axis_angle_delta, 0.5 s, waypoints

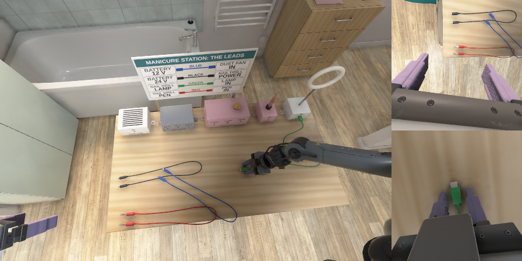R 312 -313 857, 10 40 -91, 97 -25 0, 34. L 328 375 1215, 16 -27 -95, -37 -91 20, 94. Base. Head -19 66. Camera 216 -20 1726, 38 -13 -91, -33 -94 0

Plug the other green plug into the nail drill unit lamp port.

right position: -0.1 0.0 -0.2; rotation: -0.63 0.00 -0.78 0.1; gripper: 0.3
left position: 0.0 0.0 0.0
